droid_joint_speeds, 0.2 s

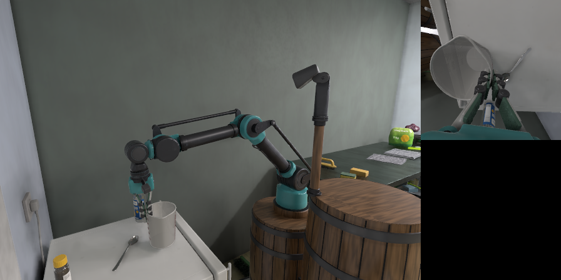R joints -99 47 96 1 94 104, 81 752 142, 0 -7 -100, 8 99 -7, 4. Camera -711 787 590, 92 -34 -20, -35 -94 -2

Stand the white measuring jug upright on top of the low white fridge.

[0.00, 0.01, 0.04, 0.00, 0.00, 0.00, 1.00]
